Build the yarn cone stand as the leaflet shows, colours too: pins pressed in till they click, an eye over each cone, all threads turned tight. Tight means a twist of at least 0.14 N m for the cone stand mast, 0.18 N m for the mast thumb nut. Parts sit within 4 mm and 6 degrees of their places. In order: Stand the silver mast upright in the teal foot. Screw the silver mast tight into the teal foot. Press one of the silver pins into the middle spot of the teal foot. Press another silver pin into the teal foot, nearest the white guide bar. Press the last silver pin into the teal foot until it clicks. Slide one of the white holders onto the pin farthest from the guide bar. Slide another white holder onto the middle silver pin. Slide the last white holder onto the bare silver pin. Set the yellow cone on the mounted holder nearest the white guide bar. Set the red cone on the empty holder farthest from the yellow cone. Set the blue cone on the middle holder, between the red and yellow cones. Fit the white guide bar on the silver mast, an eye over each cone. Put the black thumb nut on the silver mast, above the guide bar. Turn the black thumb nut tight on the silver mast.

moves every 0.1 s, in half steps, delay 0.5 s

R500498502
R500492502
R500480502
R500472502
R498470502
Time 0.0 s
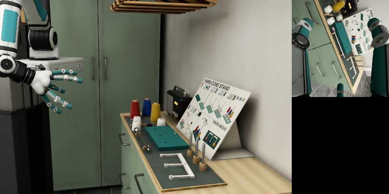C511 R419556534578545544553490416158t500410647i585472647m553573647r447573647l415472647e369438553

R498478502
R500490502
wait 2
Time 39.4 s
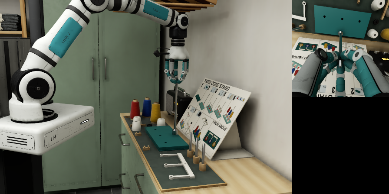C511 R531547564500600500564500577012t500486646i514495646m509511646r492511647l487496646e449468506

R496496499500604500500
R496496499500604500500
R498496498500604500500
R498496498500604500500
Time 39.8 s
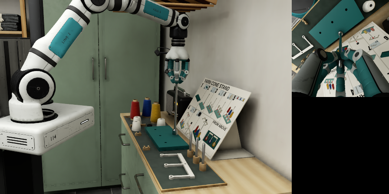C511 R531547564500600500600500508012t500486646i514495646m509511646r492511647l487496646e449468506

R498496498500604498500
R498496498500604498500
R498496498500604500500
R498496498500604500500
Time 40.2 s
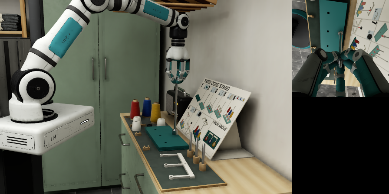C511 R531547564500600500576500435012t500486646i514495646m509511646r492511647l487496646e449468506

R498496498500598500500
R498496498500574498500
R498496498500546498500t500511494i485507491m490487490r509485490l515504491
R498496498500524500500t500504498i495502497m496495497r503495497l506501497
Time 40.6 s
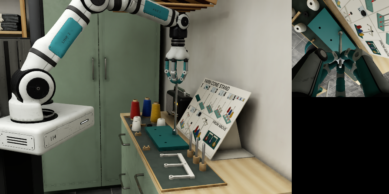C511 R531547564500600500507500400012t500486646i514495646m509511646r492511647l487496646e449468506

R498496498500512500500t500499500i501500500m500501500r500501500l499500500
R498496498500506500500
Rt500499500i501500500m500500499r500500499
R498498498500488500500m500500499r500500499l500499499
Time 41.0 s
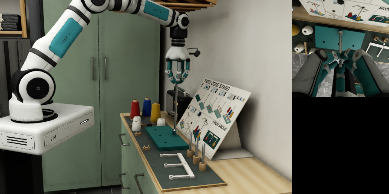C511 R531547564500600500441500419012t500486646i514495646m508511646r492511647l487496646e449468506

R498498498500468500500t500497499i502499499m501502499r498502499l498499499
R498498498502436500500t500494499i505498499m503505499r496505499l494498499
R498498498502408500500t500495500m503505500r496505500l494498500
R495498497500396500500i504499501m502503501r497503501l496498501
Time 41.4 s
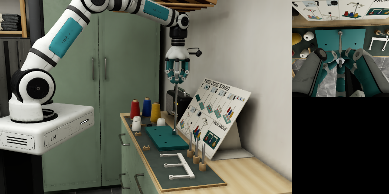C511 R531546564500600500431500427016t500484647i515495647m510513647r491513647l485496647e449469506

R496498499500396498500r499501501l499499501
R498498498500396500500
R498498498500394500500
R498498498500394500500
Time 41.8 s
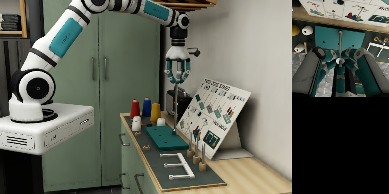C511 R531547564500600500453500412020t500481646i517494646m511514646r490515646l483495646e449469506

R496496499500394500500
R496498499500396500500
R498498498500396500500
R498498498500394500500
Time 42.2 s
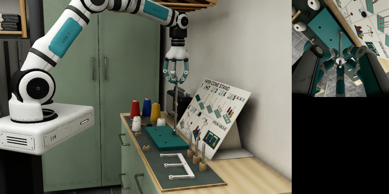C511 R531547564500600500529500404028t500478647i521493647m513518647r487518647l479493647e449468506

R498498498500394500500
R498498498500396500500
R498496498500396500500
R498498498500394500500
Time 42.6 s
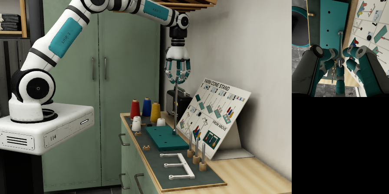C511 R531547564500600500589500455028t500478647i521493647m513517647r487518647l480493647e449468506

R496498499500394500500
R496498499500396500500
R498496498500396500500
R498498498500394500500
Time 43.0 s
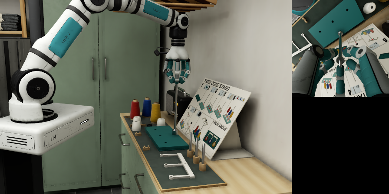C511 R531547564500600500595500533028t500478647i521493647m513517647r487518647l480493647e449468506

R498498498500394500500
R498498498500396500500
R498498498500396500500
R496498499500394500500
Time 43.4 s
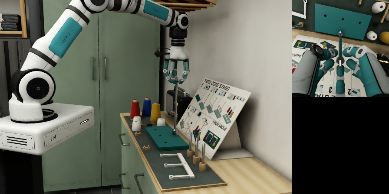C511 R531547564500600500542500591028t500478647i521493647m513517647r487518647l480493647e449468506

R496496499500394500500
R498496498502396500500
R498498498502396500500
R498498498500394498500
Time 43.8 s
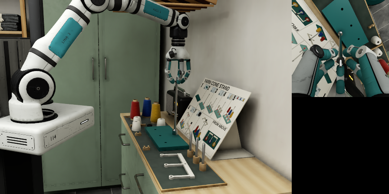C511 R531547564500600500465500593028t500478647i521493647m513517647r487518647l480493647e449469506

R498498498500398498500
R496498499500424500500
R496498499500454500500
R498498498500478500500
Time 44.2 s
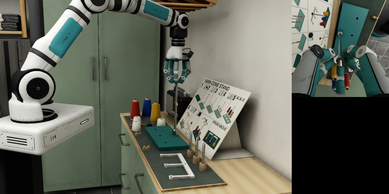C511 R531546564499600500408499540028t500478647i521493647m513517647r487518647l480493647e449469506

R498498498500492500500
hold
hold
R498496498502504500500t500502500i498501500m499498500r502498500l502501500
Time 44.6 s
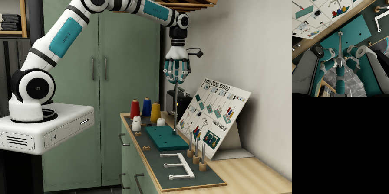C511 R531547564500600500405500470028t500478647i521493647m513517647r487518647l480493647e449468506

R498496498502506500500t500505500i495502500m497495500r503495500l505502500
R497498496500506500500t500505500i494502500r504495500
R496498499500508500500t500505500i494502500m496495500r504495500l505502500
R498498498500518500500t500505500i494502499m496495499r504495499l506502499
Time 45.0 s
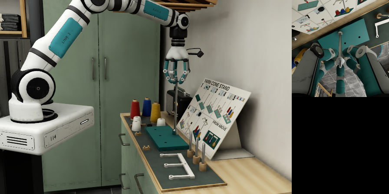C511 R531547564500600500408500460028t500478647i521493647m513517647r487518647l480493647e449469506

R498498498500532500500t500505500i494502499m496495499r504494499
R498498498500562500500t500503498i495502497m497496497r503495497l504501497
R498498498500590500500t500508495i488504493m492490493r507488492l512503493
R498500498500602500500t500513492i481507487m487484487r512482486l519505488
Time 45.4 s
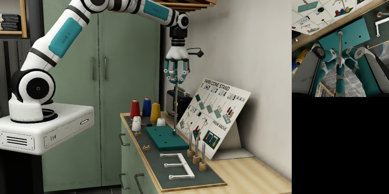C511 R531547564500600500407500463020t500482647i517494647m511514647r490515647l483494647e449468506

R498498498500604500500t500515491i479508486m486482486r513480485l521506487
R498496498500604500500m486483486l521506487
R498496498500604500500
R498496498500604500500r512481485l520505487
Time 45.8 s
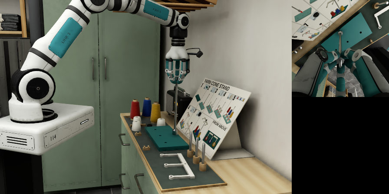C511 R531546564500600500400500490014t500485648i514495648m509512648r492513648l485496647e449468506

R498496498498604500500
R498496498498604500500
R498496498500604500500
R498496498500604498500
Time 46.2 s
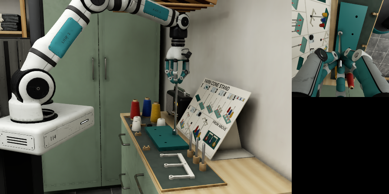C511 R531547564500600500423500563012t500486646i513495647m509510647r493512647l486496646e449468506

R498496498500604498500
R498496498500604500500
R497496496500604500500m486484486r511481486
R497496496500604500500
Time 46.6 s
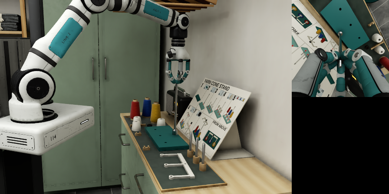C511 R531547565500600500491500600012t500486646i513495647m509510647r493512647l486496646e449469506

R498496498502604500500
R498496498500604500500
R495496497500604500500
R496496499500604500500
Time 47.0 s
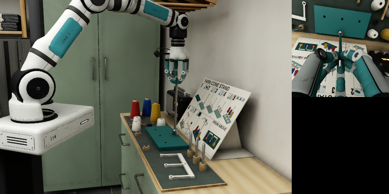C511 R531547565500600500564500577012t500486646i513495647m509510647r493512647l486496646e449469506

R496496499500604500500
R498496498500604500500
R498496498500604498500i480509486m485485486r510480486l521504487
R496496499500604498500
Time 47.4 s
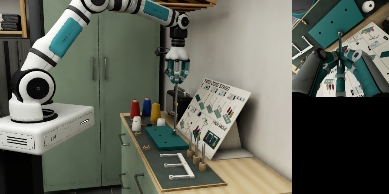C511 R531547564500600500600500508012t500486646i513495647m509510646r493512647l486496646e449469506

R496496499500604500500
R498496498500604500500
R498496498500604500500
R496496499500604500500
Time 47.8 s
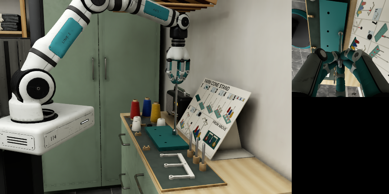C511 R531547564500600500576500435012t500486646i513495647m509510646r493512647l486496646e449469506

R496496499500600498500i481508487m487484487r512481486l520506487
R496496499500574498500
R498496498500546500500t500511494i485506491m490488491r509485490l516505491
R498496498500524500500t500504498i495502497m496496497r503495497l506501497
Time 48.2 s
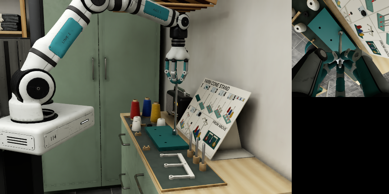C511 R532547564500600500507500400012t500486646i513496646m508511646r492511647l486495646e449469506

R498496498500510500500t500499500i501500500m500501500r499500500l500499500
R496496499500506500500l500499500
Rm500500499r499500499l500499499
R498498498500488500500t500499499i500500499m500500499l500499499
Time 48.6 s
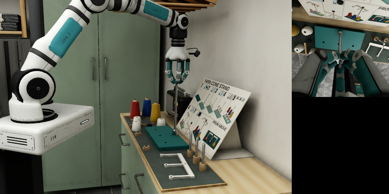C511 R531547564500600500441500419012t500486646i513496646m508511646r492511647l486495646e449468506

R498498498500468500500t500497499i502499499m501502499r498502499l497499499
R498496498502436500500t500494499i506498499m504505499r496506499l494498499
R496496499502410498500t500495500i506498500m504505500r496505500l495499500
R496498499500400498500t500498501r498503501
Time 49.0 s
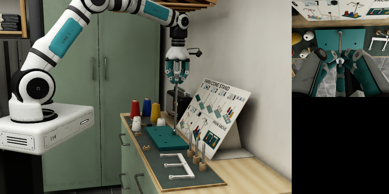C511 R531547564500600500431500427016t500484647i515495647m509512647r491513648l485495647e449469506

R498498498500398500500i502500501r499501501l499500501
R498498498500398500500
R498498498500398500500
R498498498500398500500i499500500
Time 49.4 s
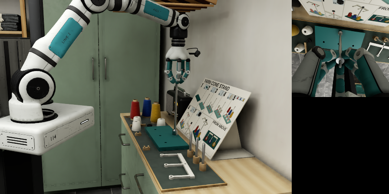C511 R531547564500600500453500412020t500481646i517495646m510514646r489514646l482494646e449468506

R498498498500398500500
R498498498500398500500
R496498499500398500500
R496498499500398500500
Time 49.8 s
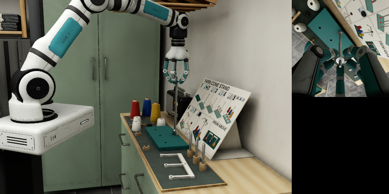C511 R531547564500600500527500404028t500479647i521493647m513518646r487518647l479493647e449468505

R498498498500398500500
R498498498500396500500
R498498498500396500500
R498496498500398500500
